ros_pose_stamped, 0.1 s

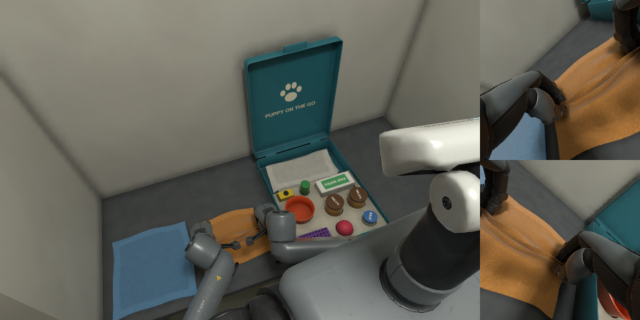R 440 27 18, 0 0 -100, 100 -9 0, 5, tips 18 40 121, 25 61 125, 6 61 124, -14 43 56. L 458 207 18, 1 1 -100, -100 9 -1, 3, tips 19 -40 122, 25 -60 124, 6 -59 124, -14 -43 56. Base. Camera -4 203 930, 62 -18 -76, -37 -93 -9
right_pose: {position: {x: 0.4395, y: 0.0275, z: 0.0183}, orientation: {x: 0.738, y: 0.675, z: 0.000, w: 0.000}}
right_gripper: {position: 0.0046}
right_thumb: {thumb_x: 0.0180, thumb_y: 0.0396, thumb_z: 0.1214}
right_index: {index_x: 0.0247, index_y: 0.0607, index_z: 0.1246}
right_middle: {middle_x: 0.0056, middle_y: 0.0606, middle_z: 0.1243}
right_ring: {ring_x: -0.0135, ring_y: 0.0426, ring_z: 0.0560}
left_pose: {position: {x: 0.4580, y: 0.2073, z: 0.0183}, orientation: {x: -0.675, y: 0.738, z: 0.000, w: 0.007}}
left_gripper: {position: 0.0033}
left_thumb: {thumb_x: 0.0185, thumb_y: -0.0398, thumb_z: 0.1220}
left_index: {index_x: 0.0247, index_y: -0.0605, index_z: 0.1245}
left_middle: {middle_x: 0.0056, middle_y: -0.0588, middle_z: 0.1239}
left_ring: {ring_x: -0.0135, ring_y: -0.0427, ring_z: 0.0564}
base: {forward: 0.0000, left: 0.0000, turn_left: 0.000}

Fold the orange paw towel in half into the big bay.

right_pose: {position: {x: 0.4383, y: 0.0265, z: 0.0203}, orientation: {x: 0.738, y: 0.675, z: -0.004, w: -0.001}}
right_gripper: {position: 0.0000}
right_thumb: {thumb_x: 0.0200, thumb_y: 0.0585, thumb_z: 0.1134}
right_index: {index_x: 0.0238, index_y: 0.0479, index_z: 0.1202}
right_middle: {middle_x: 0.0056, middle_y: 0.0476, middle_z: 0.1183}
right_ring: {ring_x: -0.0134, ring_y: 0.0426, ring_z: 0.0559}
left_pose: {position: {x: 0.4570, y: 0.2085, z: 0.0203}, orientation: {x: -0.675, y: 0.737, z: 0.003, w: 0.005}}
left_gripper: {position: 0.0000}
left_thumb: {thumb_x: 0.0196, thumb_y: -0.0596, thumb_z: 0.1136}
left_index: {index_x: 0.0237, index_y: -0.0465, index_z: 0.1194}
left_middle: {middle_x: 0.0056, middle_y: -0.0478, middle_z: 0.1188}
left_ring: {ring_x: -0.0134, ring_y: -0.0428, ring_z: 0.0572}
